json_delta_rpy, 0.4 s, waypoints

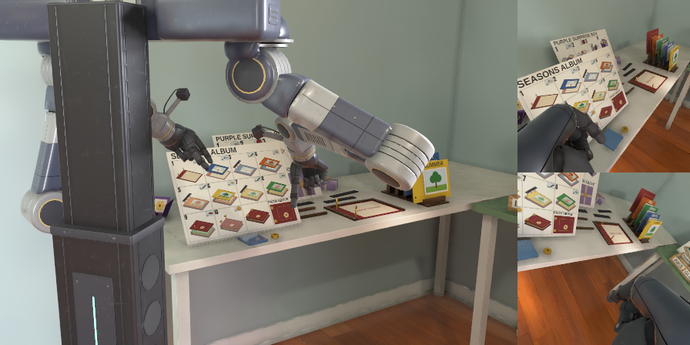R 359 -236 220, 4 4 -100, 99 -13 3, 71, tips 15 -12 123, 15 104 124, 6 43 74, -10 40 66, -21 39 60. L 356 20 291, 19 -60 -78, -96 -26 -3, 33, tips 15 -14 124, 15 -80 125, 7 -44 74, -10 -41 66, -22 -39 60. Base. Camera -872 -531 568, 93 31 -22, 32 -95 0

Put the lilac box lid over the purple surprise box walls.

{"right": {"position": {"x": -0.9, "y": 3.3, "z": 1.2}, "rotation": {"roll": -0.2, "pitch": 0.0, "yaw": 0.0}, "grip": 0.74, "thumb": {"thumb_x": 0.0, "thumb_y": -0.1, "thumb_z": 0.3}, "index": {"index_x": 0.0, "index_y": 1.3, "index_z": -0.5}, "middle": {"middle_x": 0.0, "middle_y": 0.0, "middle_z": 0.1}, "ring": {"ring_x": 0.4, "ring_y": 0.0, "ring_z": -0.3}, "little": {"little_x": 0.3, "little_y": 0.0, "little_z": 0.0}}, "left": {"position": {"x": -1.0, "y": 3.5, "z": 0.3}, "rotation": {"roll": -0.1, "pitch": 0.0, "yaw": 0.0}, "thumb": {"thumb_x": 0.1, "thumb_y": 0.3, "thumb_z": 0.0}, "index": {"index_x": 0.0, "index_y": -0.2, "index_z": 0.0}, "middle": {"middle_x": 0.0, "middle_y": 0.0, "middle_z": 0.1}, "ring": {"ring_x": 0.0, "ring_y": 0.1, "ring_z": -0.8}, "little": {"little_x": 0.2, "little_y": 0.1, "little_z": 0.0}}, "base": {"forward": 8.6, "left": -14.6, "turn_left": 1.3}}
